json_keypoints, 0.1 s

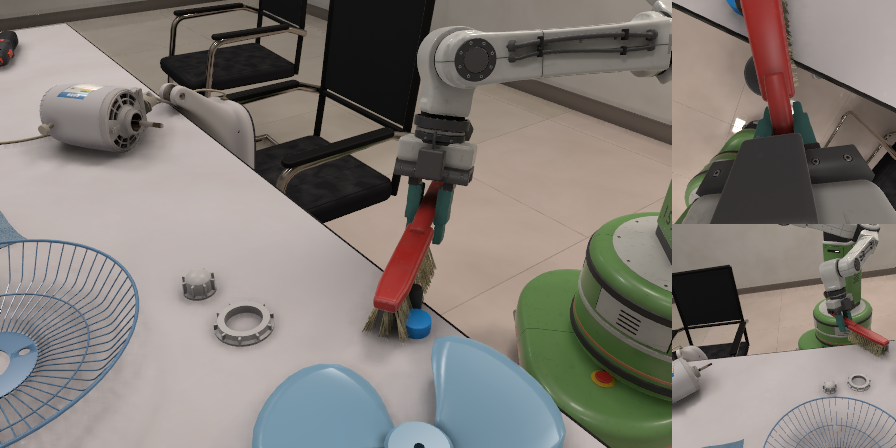R 482 424 34, 6 30 -95, 98 -19 0, 26. Camera 488 1099 469, 14 -83 -54, -99 -17 0
{"arm": {"points": [475.2, 387.8, 148.2, 459.3, 428.4, 34.0, 504.5, 419.7, 33.9]}}

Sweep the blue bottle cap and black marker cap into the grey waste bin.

{"arm": {"points": [465.1, 391.2, 148.4, 460.1, 430.2, 34.5, 479.9, 427.6, 34.6]}}
